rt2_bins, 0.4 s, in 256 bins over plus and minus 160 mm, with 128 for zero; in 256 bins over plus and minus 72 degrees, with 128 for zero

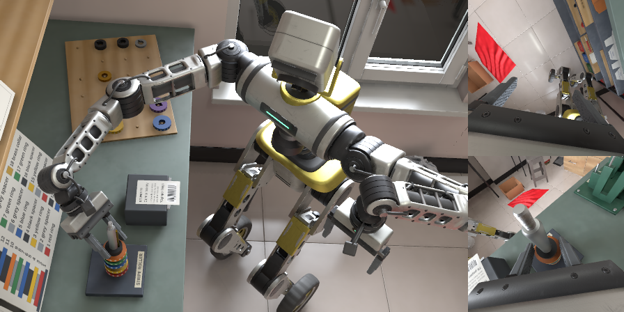R 573 -82 137, -15 69 -71, 98 21 0, 48. L 260 338 285, 0 0 -100, 0 -100 0, 110. Base. Camera 917 488 1323, -50 -37 -78, -69 72 9

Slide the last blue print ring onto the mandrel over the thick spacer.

0 130 119 131 128 128 128 143 128 128 128 128 128 128 0 128 128 128
